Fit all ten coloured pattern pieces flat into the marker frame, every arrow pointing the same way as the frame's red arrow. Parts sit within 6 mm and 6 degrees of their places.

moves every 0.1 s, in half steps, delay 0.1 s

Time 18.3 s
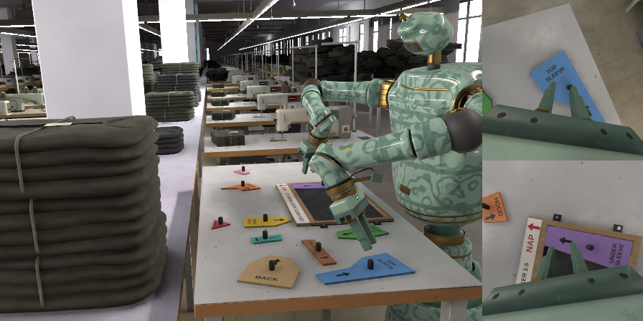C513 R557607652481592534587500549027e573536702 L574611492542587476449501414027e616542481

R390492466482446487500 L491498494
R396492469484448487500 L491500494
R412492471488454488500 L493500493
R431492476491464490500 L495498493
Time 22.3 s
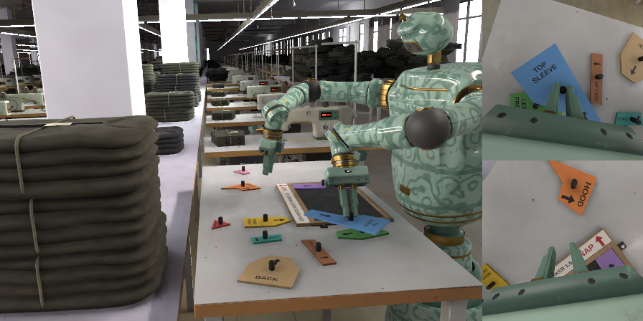C513 R522604642486599507542500591027e570535696 L571606532499587451400500503013e603542493

L492500634502586500500e458538572
L492500636502586500500e466548573
L491500638502588500500e476562573
L493500639502588500500e484564572
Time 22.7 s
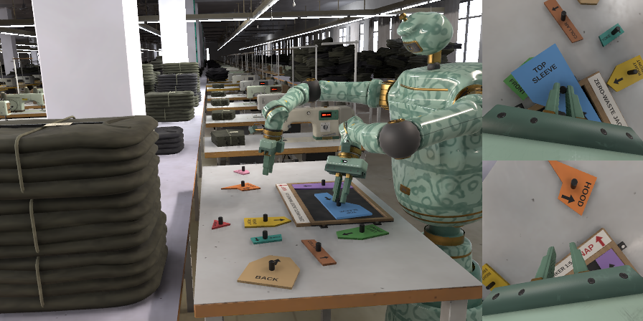C513 R522604642486599507542500591027e570535696 L568606566466588466430501571013e592554513

L495500641502588500500e488560571
L496500643502588500500
L498500644502588500500
L498500644502588500500
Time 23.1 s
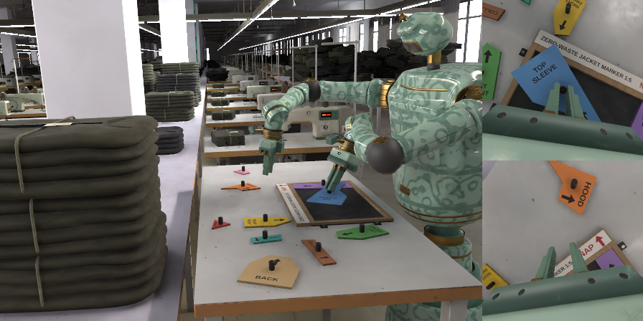C513 R522604642486599507542500591027e570535696 L568606594454588490481501598013e590564525

L501500642504588503500
L502500634504584503500
L502500622502578500500
L504506600502564500500
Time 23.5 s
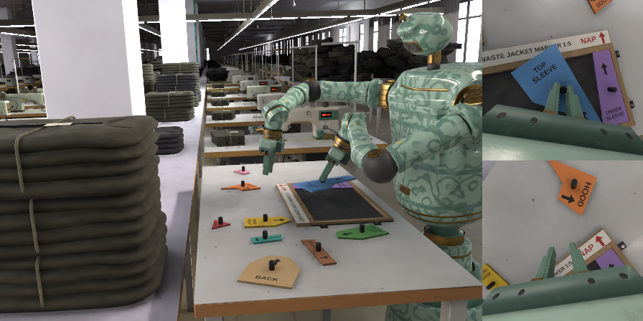C513 R522604642486599507542500591027e570535696 L568607624458588521545500589013e593575541

L504516574502546500500e512516536
L501528543502528500500
L499536520502514500500
L499532506
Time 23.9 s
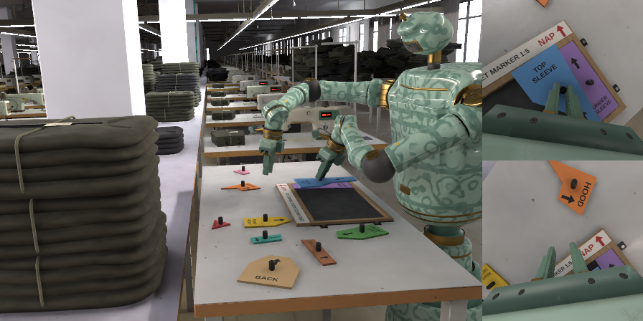C513 R522604642486599507542500591027e570535696 L569611639466588533570500571013e595578550

L500520500
L500510498
hold
hold
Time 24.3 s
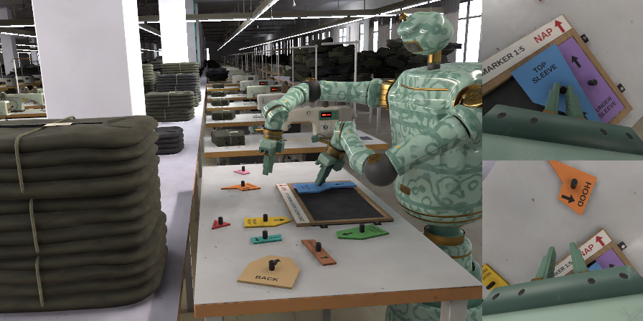C513 R522604642486599507542500591027e570535696 L569615639467588534571500571013e596580550

hold
L500504498500502500500
L503508494500502502500
L503510494
L503510494498502502500
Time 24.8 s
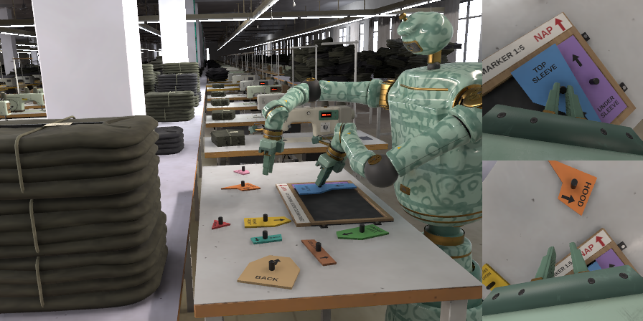C513 R522604642486599507542500591027e570535696 L569616638466588534571500570013e596581549

L503512496
L500510498500500500500
L500506502
L499504504
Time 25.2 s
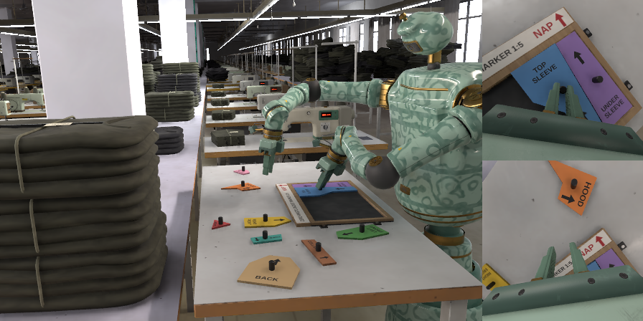C513 R522604642485599507542500591027e570535696 L569619638466588533572501570013e597582549

L499504504
L500504500
hold
L500500500
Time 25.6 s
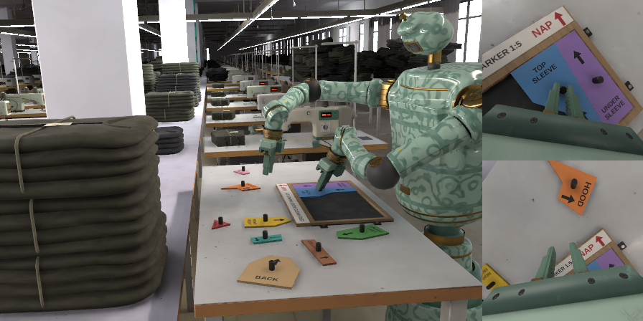C513 R522604642486599507542500591027e570535696 L569620638466588534572501570013e597582549

hold
hold
L500500500500500500515
hold
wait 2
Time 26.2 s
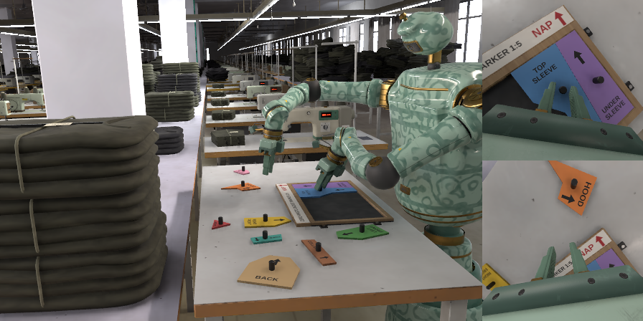C513 R522604642486599507542500591027e570535696 L569620638466588534572501570028e597582549

L502494500
L502484500
L501470496
L498454489
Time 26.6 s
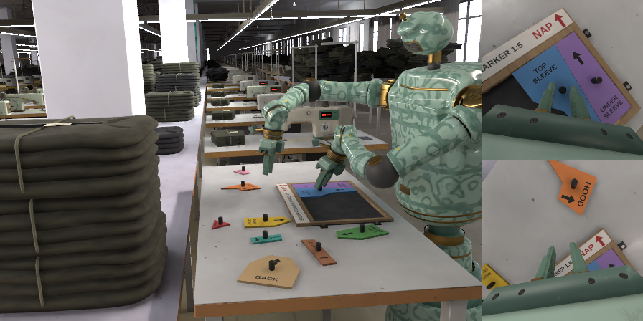C513 R522604642486599507542500591027e570535696 L569617638467588534572501570028e597581549

L496454473498496498500
L492464452495494495500
L486478425493494493500e493486446
L481492397491492490500e499492423
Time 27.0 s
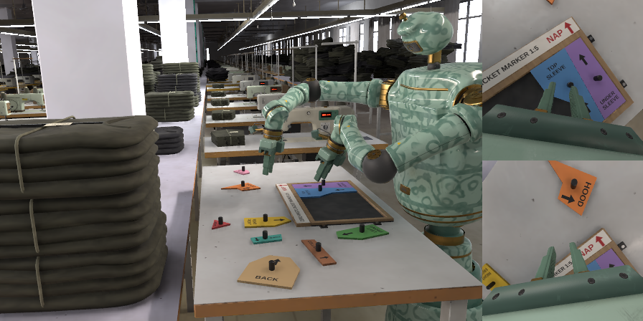C513 R522604642486599507542500591027e570535696 L568609630467589531570501572028e594576545

L476500376489488490500e503488409
L474502366490488488500e510484402
R501498494500498500500 L474502364490488488500
R501500482500494502500 L476504362488488488500
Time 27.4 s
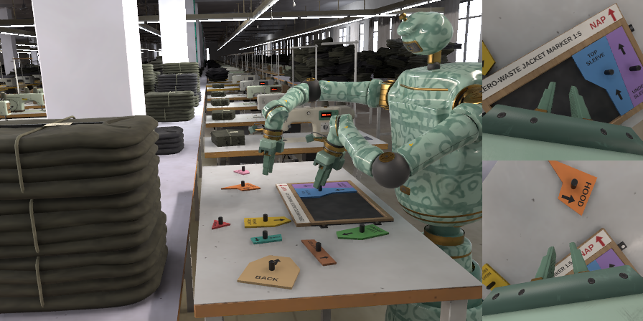C513 R522604641486599507542500591027e570535696 L562608599473594521563500578028e596573520

R498502461502486502500 L474504362488488486500
R496504437503478505500 L474502362490486486500
R497506410503470507500 L474502362490486486500e537482425
R497506384503460509500 L474500362490488486500
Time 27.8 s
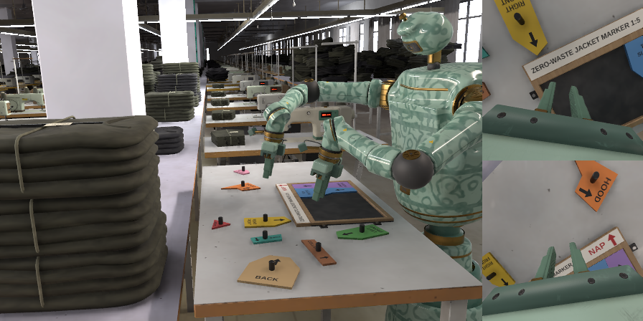C513 R521605631482598506530500595027e567535690 L557609573480597513556500583028e601569505

R493506369500454510500 L476500362490488486500
R494508363500454512500 L476500364492486487500
R495510361498454512500 L478502367492486487500
R495512361498452512500 L477506368492488487500
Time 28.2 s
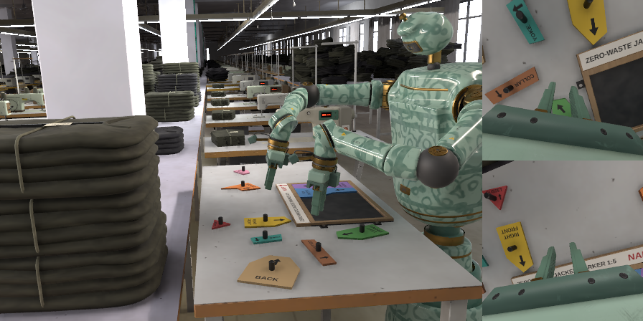C513 R519607602474597500496499600027e562537669 L551609542490599505547500588028e609564492

R494516375498456512500 L479508383492490488500
R495520396496464510500 L483512404493490491500
R498518425495474505500 L489512429495492493500
R500512453497484504500 L493508456497496495500
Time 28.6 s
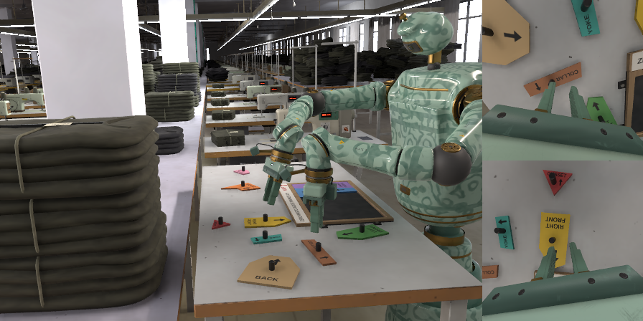C513 R518611576470595490466499594027e563543647 L547611518499600501540500592028e613561487

R498506475497492504500 L496504477
R499502492
R500500500
hold
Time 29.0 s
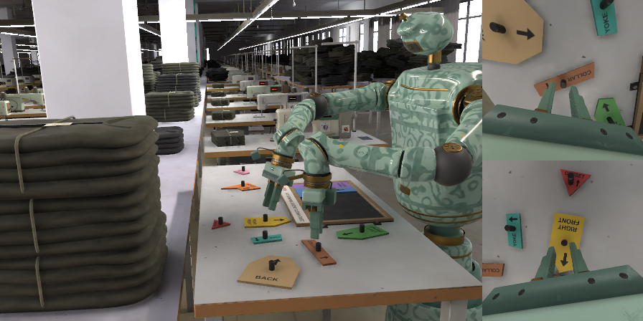C513 R517613571469594487461499592027e565545642 L546612513500600500539500592028e613561487

hold
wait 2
L502498502
hold
hold
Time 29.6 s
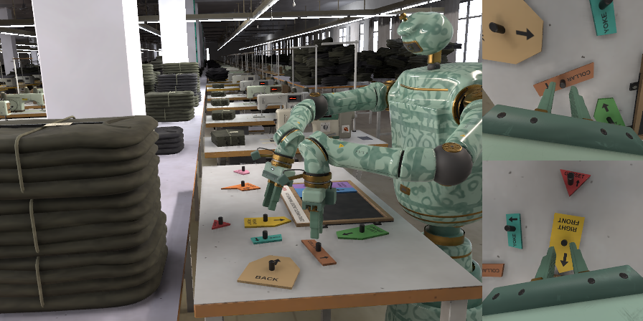C513 R517613571469594487461500592027e565545642 L546612513500600499539500592028e613561487

L500498500
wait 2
R498506502502500502500
R494514501
R492526499
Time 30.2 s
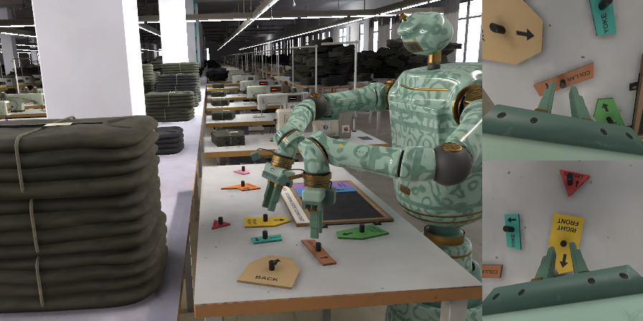C513 R517614571468594488461498592027e565545641 L546612513500600499539500592028e613561487

R488532498500500502500
R490528498
R494518499
hold
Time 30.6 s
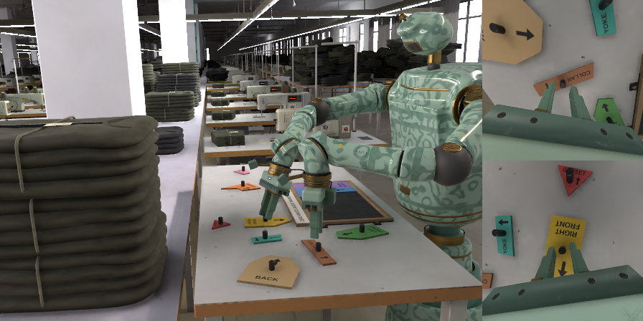C513 R514620571467594488461498592027e566550639 L546612513500600499539500592028e613561487

hold
hold
R500498500500500500472
hold
R502500500
